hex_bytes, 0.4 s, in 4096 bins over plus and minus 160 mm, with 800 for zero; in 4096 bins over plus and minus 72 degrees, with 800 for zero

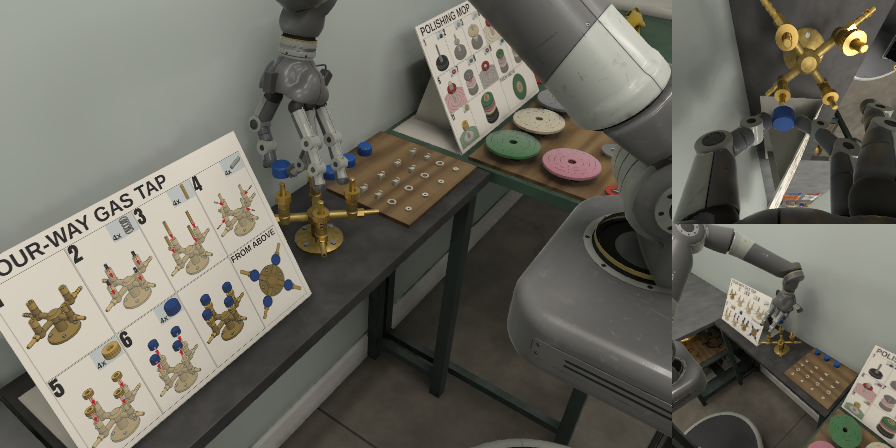R -93 547 891, -17 95 -25, 80 -2 -61, 30, tips 0 -28 176, 30 105 171, 0 25 178, -30 104 171. Base. Camera 727, 0 61 79, 100 0 0

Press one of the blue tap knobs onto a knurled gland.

82A7EA861800800800E70800800800800800800800800800800800800800800800
